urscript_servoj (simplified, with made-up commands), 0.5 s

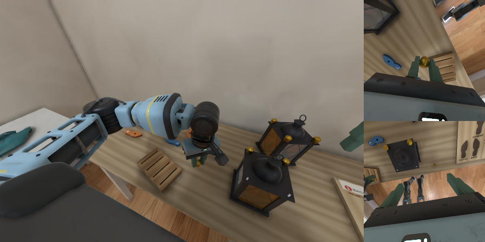R joints -3 141 39 105 134 -81 40, 438 -268 405, 0 0 -100, 0 -100 0, 110. L joints 102 26 -81 111 83 -98 123, 422 74 182, -1 1 -100, -64 77 1, 24. Torso joints 442. Base. Head 23 40. Camera 172 33 592, 70 30 -65, 39 -92 0
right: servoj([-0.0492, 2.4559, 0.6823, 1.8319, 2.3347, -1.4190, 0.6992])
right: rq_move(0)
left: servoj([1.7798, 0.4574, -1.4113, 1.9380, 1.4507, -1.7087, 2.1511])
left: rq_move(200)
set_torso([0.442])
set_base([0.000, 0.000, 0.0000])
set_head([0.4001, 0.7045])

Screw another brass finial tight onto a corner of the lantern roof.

right: servoj([-0.0508, 2.4555, 0.6820, 1.8324, 2.3345, -1.4174, 0.6991])
left: servoj([1.8602, 0.0520, -1.3770, 1.5578, 1.4680, -1.7622, 2.7755])
left: rq_move(255)
